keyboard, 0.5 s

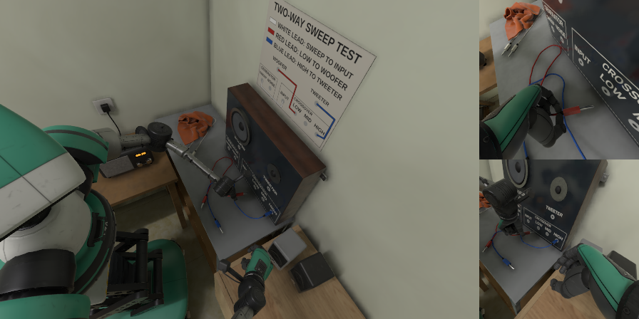R 94 789 194, -21 92 32, 66 -11 74, 19, tips 15 30 124, 21 64 125, 4 64 125, -12 65 122, -28 67 109. L 48 907 478, 40 90 -16, 39 -33 -86, 0, tips 17 -37 106, 20 -53 108, 6 -45 63, -11 -43 56, -22 -42 51. Base. Camera 948, 7 79 61, 100 -8 0

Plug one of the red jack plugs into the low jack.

L> d12 f3 w5 q8 thumb -1 4 2 index 0 -3 2
